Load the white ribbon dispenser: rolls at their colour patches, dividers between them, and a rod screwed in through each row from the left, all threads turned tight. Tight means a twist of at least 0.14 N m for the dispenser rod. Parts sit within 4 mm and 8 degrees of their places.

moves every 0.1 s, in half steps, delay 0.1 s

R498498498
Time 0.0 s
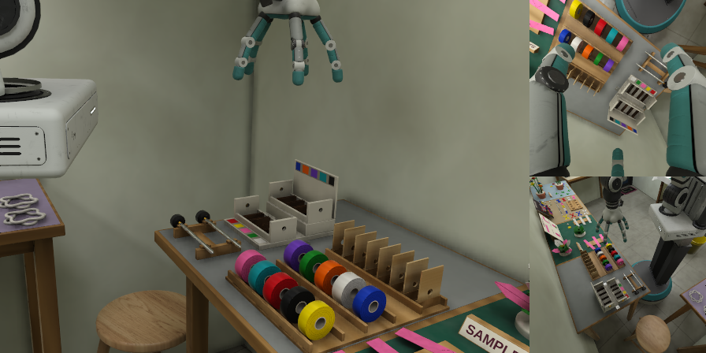C516 R509519477500600500481500598158t500410647i585472647m553573647r447573647l415472647e434413424

Rt500508503i496502502m498497502r503497502l504502502
Rt500537510i482508507m488484507r512485507l518508507
Rt500569507i461516510m475466510r526467510l539517510
Rt500592490i450520508m467456508r534458508l549522508
Rt500580476i454518503m470460502r531460502l545520503
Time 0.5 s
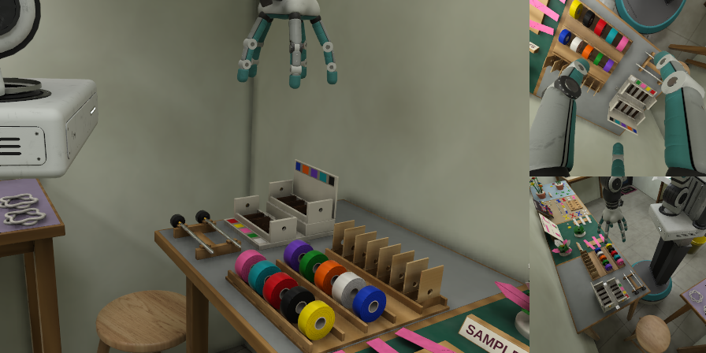C516 R509519477500600500481500598121t500443656i571479653m543560653r457561653l429479653e434413424

Rt500548478m481475499r520475499
Ri489504499m494492499r506493499l512505499
Rt500506495i498501499m499498499r502498499l500500499
Rt500496503i493501491m497495492r503494492l506499492
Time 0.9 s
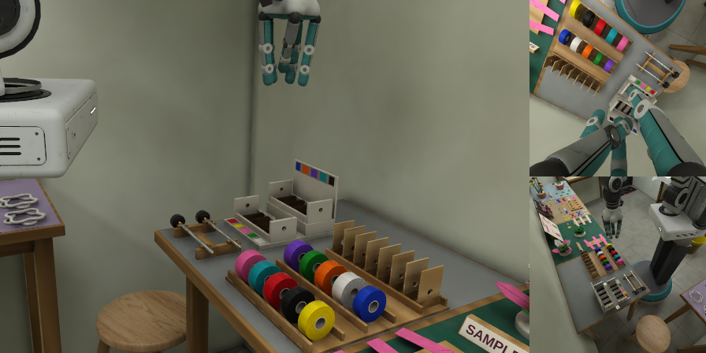C516 R509519477500600500481500598035t500520635i528495656m516523656r486524656l471498656e434413424

Rt500490507i493499474m497494474r502493474l508497473
Rt500481512i495497458m499498459r500495458l506496456
Rt500483510i506495462m503504461r495504461l494494460
Rt500487508m502506477
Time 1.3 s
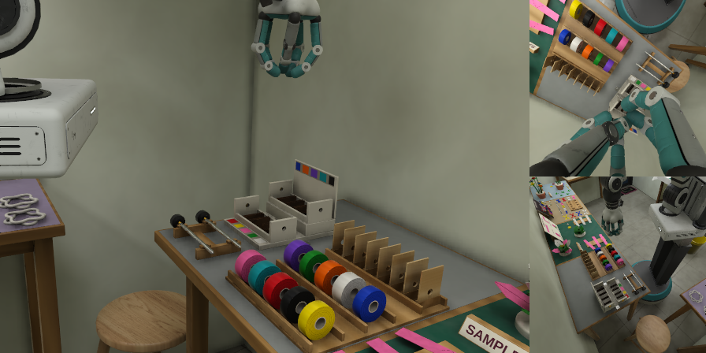C516 R509519477500600500481500598021t500516637i517496633m513515634r487516635l484497633e434413424

Rt500493503m503505490r497505493
Rt500497501i503499497r498503497l497498497
Rt500496502m501502498r501500500
Rt500489504r503496502
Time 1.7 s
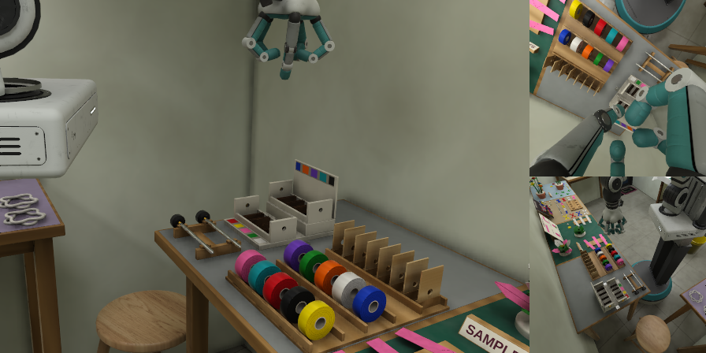C516 R509519477500600500481500598020t500501646i525492609m515521610r484521610l475492609e434413424

Rt500489504r503496502
Rt500489503r500500504
Rt500489503r498503505
Rt500489502
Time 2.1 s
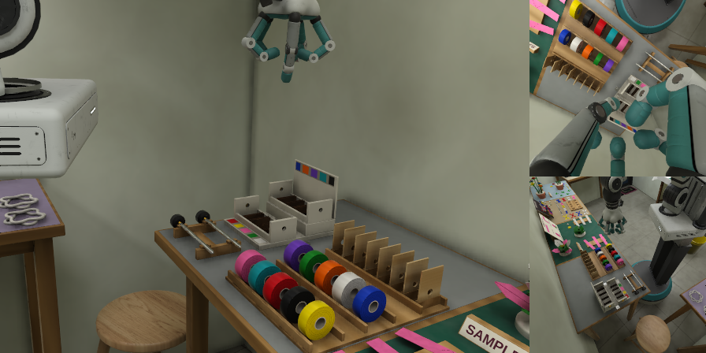C516 R509519477500600500481500598024t500490650i525492609m516522609r487518612l474491608e434413424

Rt500489502r498502504
Rt500489502r499502504
Rt500489501r499501504
Rt500489501r499501504
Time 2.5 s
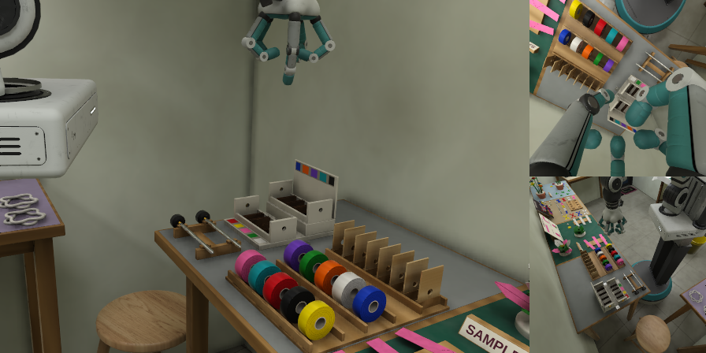C516 R509519477500600500481500598035t500477653i525492609m516522609r484522617l474491608e434413424

Rt500489500r499501504
Rt500489500r499501504
Rt500489500r499502504
Rt500489499r499502504
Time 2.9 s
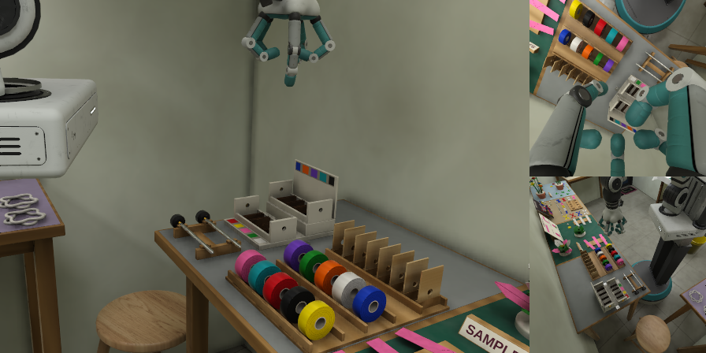C516 R509519477500600500481500598046t500463653i525492609m516522609r483523623l474491608e434413424

Rt500493499r499502504
R498498496t500498499r498502504
R496496494t500502498r498502504
Rt500504498r498502504
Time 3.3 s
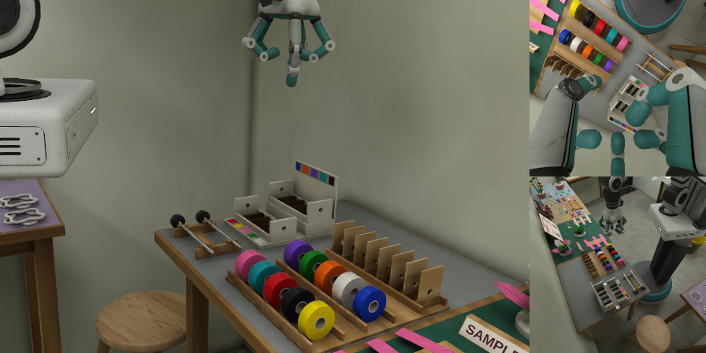C516 R509519477500600500481500598054t500454652i525492609m516522609r482525627l474491608e434413424

Rt500504498r498502503
Rt500505498r498502503
Rt500505498r498503503
Rt500505498r499503503 B500501500
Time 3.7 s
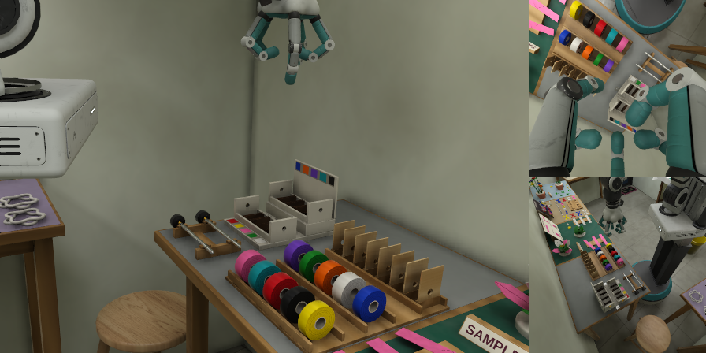C516 R509519477500600500481500598053t500459650i525492609m516522609r479528631l474491608e434413424

Rt500505497r499503503 B498508500
Rt500505497r499502503 B496519500
Rt500504497r498502503 B494532499
Rt500504498r498502503 B492540499
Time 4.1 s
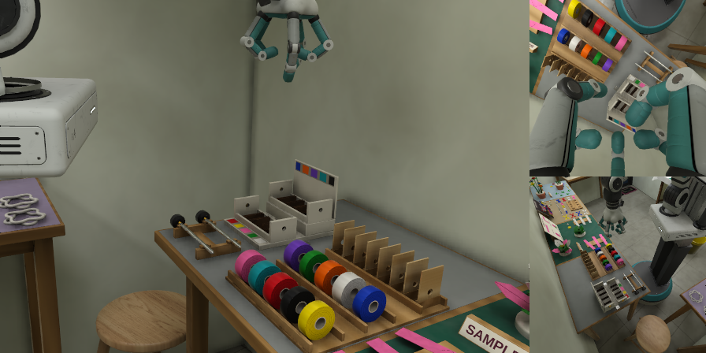C516 R508519479500600500481500598051t500465647i525492609m516522609r478531635l474491608e432413427

Rr498502503 B491544500
Rr498503503 B491543500
Rr498503503 B493538499
Rt500499500r498503503 B495529499
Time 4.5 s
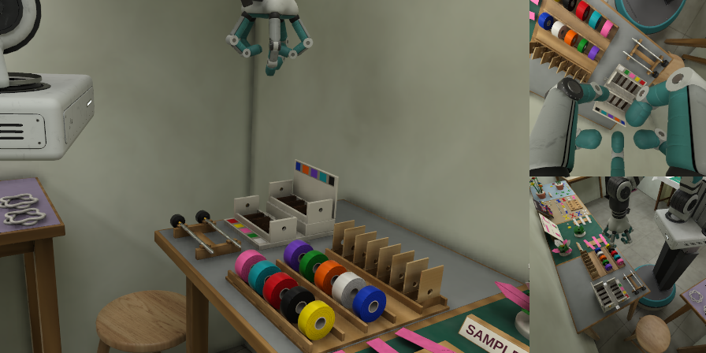C516 R501519496500600500481500598050t500469645i525492609m516522609r476533638l474491608e425413444

Rr498503503 B497516500
Rr498503502
Rr498503502
Rr497503502
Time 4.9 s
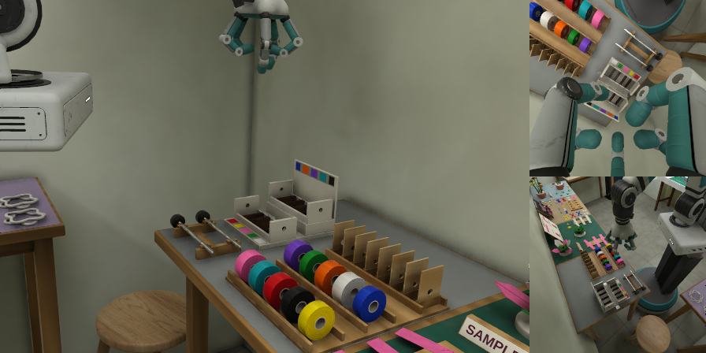C516 R497519506500600499481501598054t500468645i525492609m516522609r473537642l474491608e422413452

Rr498503502
Rr498503502
Rr498503502
Rr498503502
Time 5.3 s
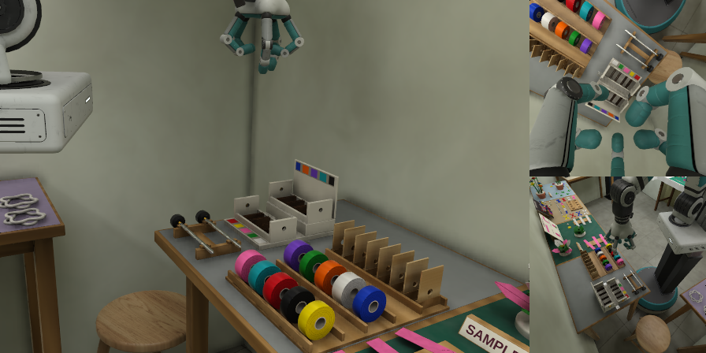C516 R498519505500600500481500598057t500468645i525492609m516522609r470541645l474491608e422413452

hold
hold
hold
R502504490500506500500t500502499
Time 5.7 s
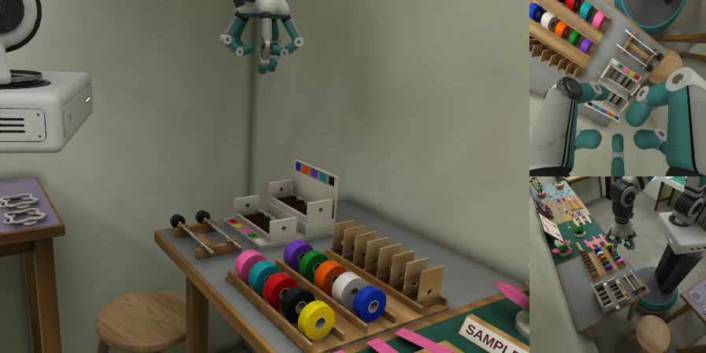C516 R498519505500600500481500598060t500468645i525492609m516522609r468544647l474491608e422413452

R508510480502514498500
R517518466502522498500
R523524459504530498500
R525528453504534498500
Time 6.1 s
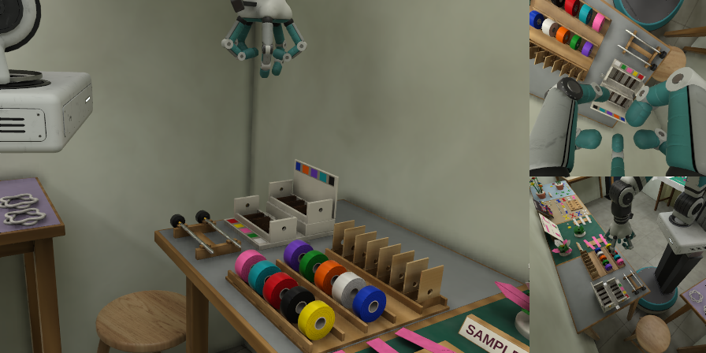C516 R499521502500600500488500599059t500470644i525492609m516522609r468544647l474491608e423413451

R525530453502536496500
R525530453502536496500
R527528453504536496500
R527528451504536496500
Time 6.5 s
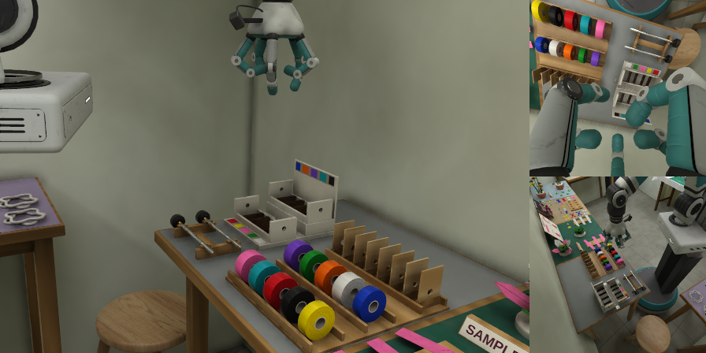C516 R506528492503600503517497598059t500470644i525492609m516522609r468544647l474491608e426414450

R525528451502536496500
R525528453502534498500
R525526457502532498500
R519520464502526496500
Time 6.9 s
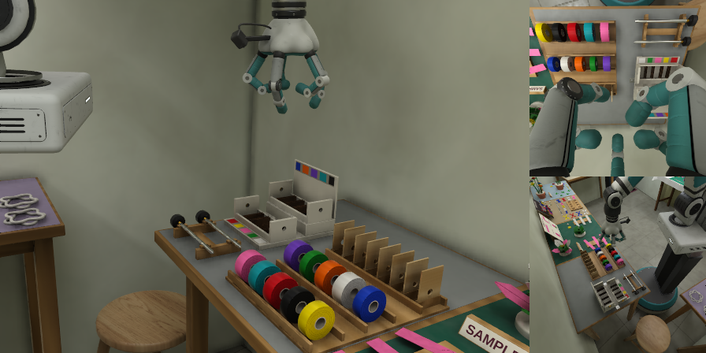C516 R512535482505600504543494590059t500470644i525492609m516522609r468544647l474491608e431415449

R511512474502518496500
R502504486
R500500494500502500500
hold
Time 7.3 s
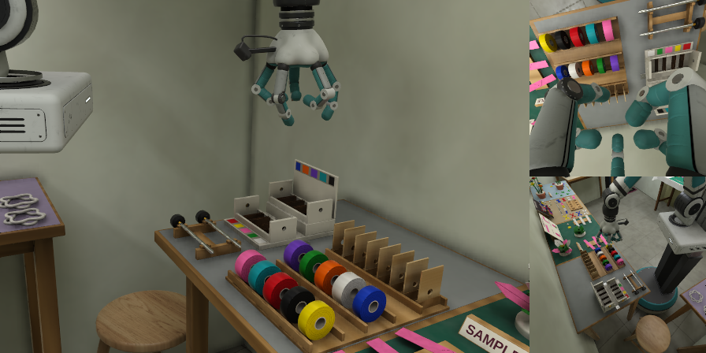C516 R516538477508600505555492583059t500470644i525492609m516522609r468544647l474491608e433415448

hold
hold
R496504498
R496514498e500516500
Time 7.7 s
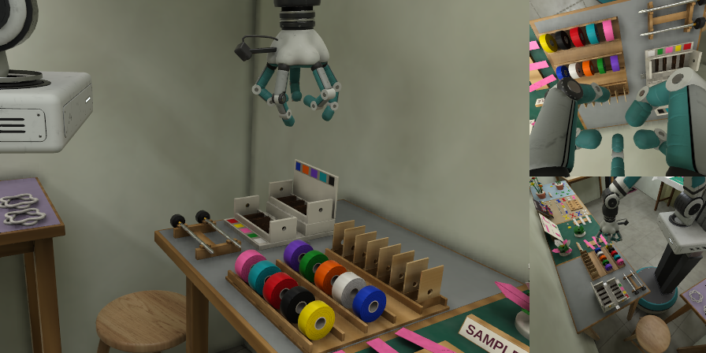C516 R516538477508600504555492583059t500470644i525492609m516522609r468544647l474491608e433415448

R498526498e498530500
R498534498e498540500
R498540498e500542500
R498550496e506544502
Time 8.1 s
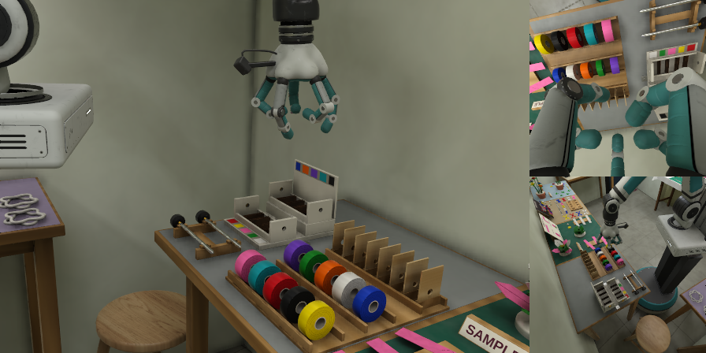C516 R516545477507600504555492583059t500470644i525492609m516522609r468544647l474491608e433421448

R498550496e506544502
R498544498e502542500
R498538498e500542500
R498538498e500542500
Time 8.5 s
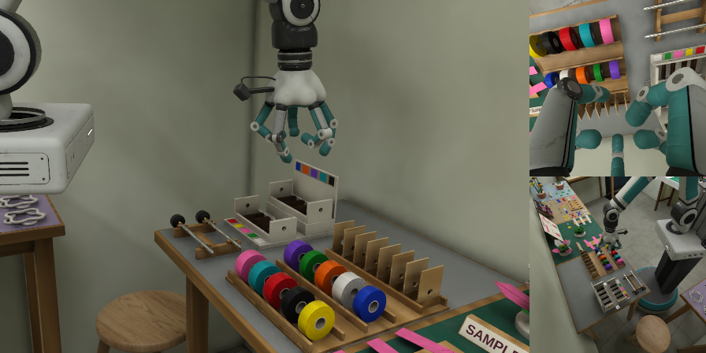C516 R516555477507600504555492583059t500470644i525492609m516522609r468544647l474491608e434430449

R498538498e498542500
R498540498e500542500
R498540496e500542500
R498540496e500542500
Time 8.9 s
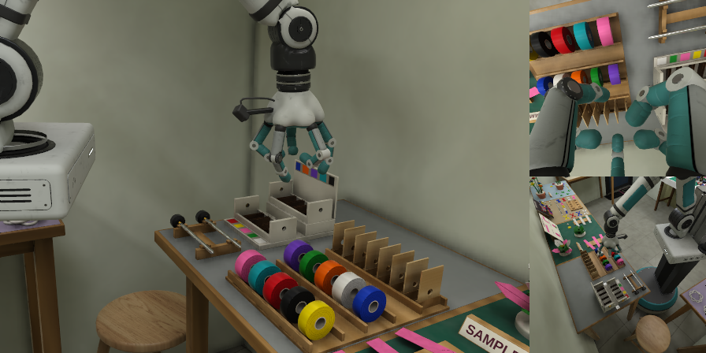C516 R516564477507600504555492583059t500470644i525492609m516522609r468544647l474491608e434440449

R498540498e500542500
R498540498e500542500
R498538498e500542500
R498536498e498540500
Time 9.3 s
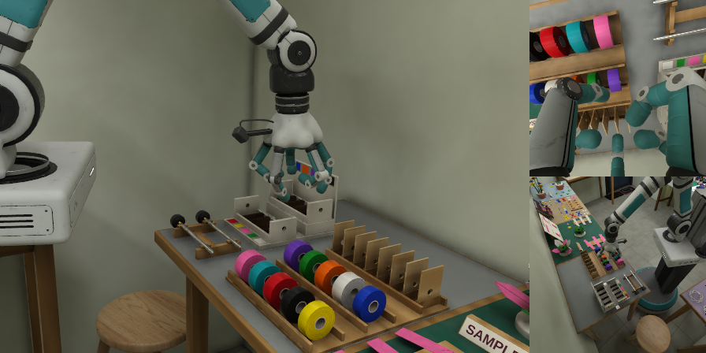C516 R516574477507600504555492583059t500470644i525492609m516522609r468544647l474491608e434449448

R498536498e500540500
R498538498e500540500
R498540498e500542500
R498538498e498542500
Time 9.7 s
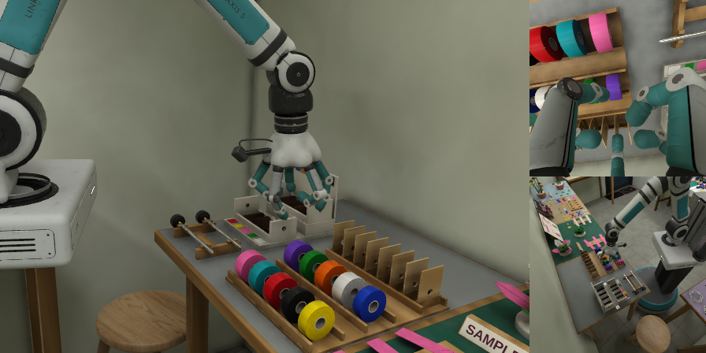C516 R516583477507600504555492583059t500470644i525492609m516522609r468544647l474491608e434457448

R498532498e496540498
R498522498e494532498
R498510498e496518498
hold
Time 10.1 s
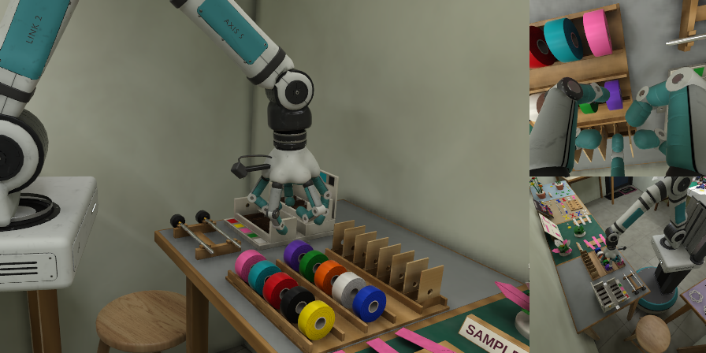C516 R516589477507600504555492583059t500470644i525492609m516522609r468544647l474491608e433466448

hold
hold
hold
hold
R498508496
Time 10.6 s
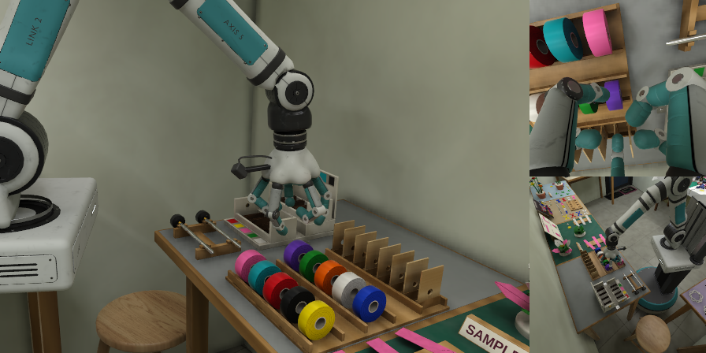C516 R516589477507600504555492583059t500470644i525492609m516522609r468544647l474491608e433466448

R498516496
R498530498
R498540498500502500500
R498544498
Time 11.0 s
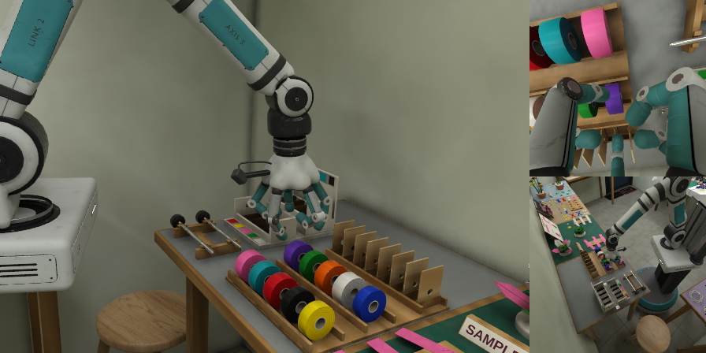C516 R516593477507600504555492583059t500470644i525492609m516522609r468544647l474491608e435467449

R498540498
R498532498
R498522498
hold
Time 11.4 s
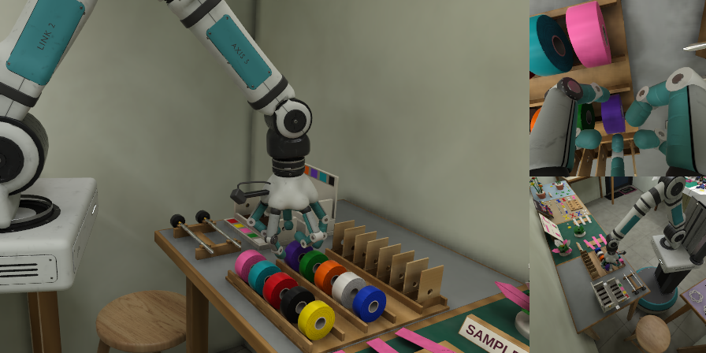C516 R516602477507600504556493583059t500470644i525492609m516522609r468544647l474491608e440470451

R498502498
hold
hold
R498498498t500503502r503496500
hold
